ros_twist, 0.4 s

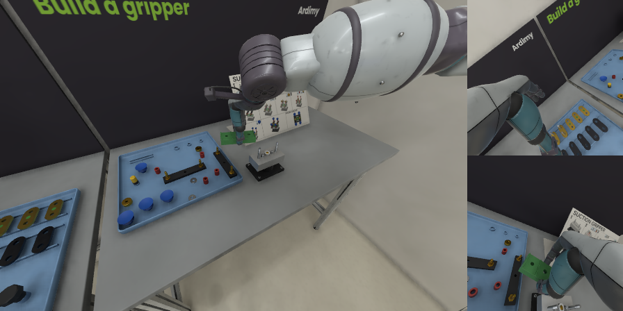R 654 -147 154, 3 0 -100, 99 -13 3, 22, tips 21 28 153, 22 87 154, 9 55 79. L 506 547 357, 0 0 -100, -100 0 0, 119, tips 21 14 152, 30 -130 154, 6 -130 154. Base. Head -15 42. Camera 237 -22 446, 72 -19 -67, -26 -97 0

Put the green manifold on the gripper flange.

right_twist: {linear: {x: -0.066, y: -0.172, z: 0.039}, angular: {x: -0.01, y: -0.01, z: 0.62}}
right_gripper: {position: 0.007}
right_thumb: {thumb_x: 0.000, thumb_y: 0.000, thumb_z: 0.000}
right_index: {index_x: 0.000, index_y: 0.000, index_z: 0.000}
right_middle: {middle_x: 0.000, middle_y: 0.000, middle_z: 0.000}
left_twist: {linear: {x: 0.000, y: 0.000, z: 0.000}, angular: {x: 0.00, y: 0.00, z: 0.00}}
left_gripper: {position: 0.119}
left_thumb: {thumb_x: 0.000, thumb_y: 0.000, thumb_z: 0.000}
left_index: {index_x: 0.000, index_y: 0.000, index_z: 0.000}
left_middle: {middle_x: 0.000, middle_y: 0.000, middle_z: 0.000}
cmd_vel: {linear: {x: 0.000, y: 0.000}, angular: {z: 0.000}}
head: {pan: 0.00, tilt: 0.00}
